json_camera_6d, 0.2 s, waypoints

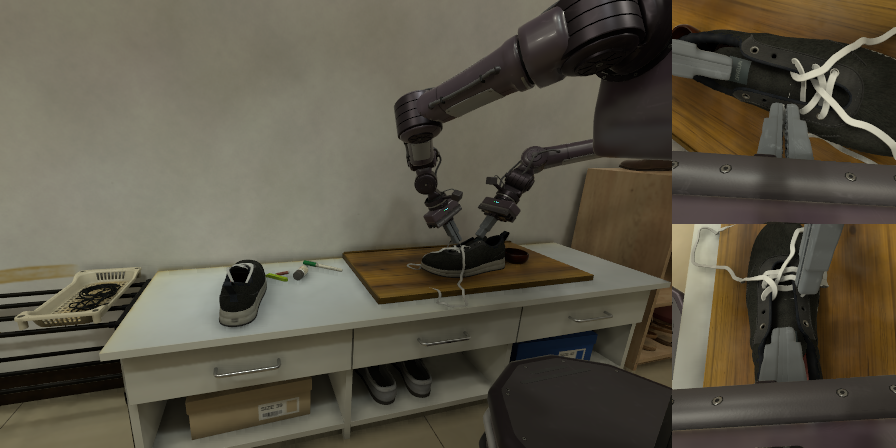R 458 30 1008, -59 80 -1, -35 -24 91, 0. L 382 46 1016, 51 84 18, -77 54 -33, 3. Base. Camera 808, 2 -97 -25
{"right": {"position": [0.458, 0.030, 1.008], "rotation": [-0.726, -0.544, -0.421, -0.347, -0.240, 0.907], "gripper": 0.000}, "left": {"position": [0.382, 0.046, 1.016], "rotation": [0.374, -0.028, -0.927, -0.774, 0.542, -0.328], "gripper": 0.003}, "base": [0.000, 0.000, 0.000]}

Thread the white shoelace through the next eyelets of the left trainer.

{"right": {"position": [0.457, 0.030, 1.008], "rotation": [-0.726, -0.544, -0.421, -0.346, -0.240, 0.907], "gripper": 0.000}, "left": {"position": [0.384, 0.047, 1.014], "rotation": [0.419, 0.033, -0.907, -0.770, 0.542, -0.336], "gripper": 0.004}, "base": [0.000, 0.000, 0.000]}
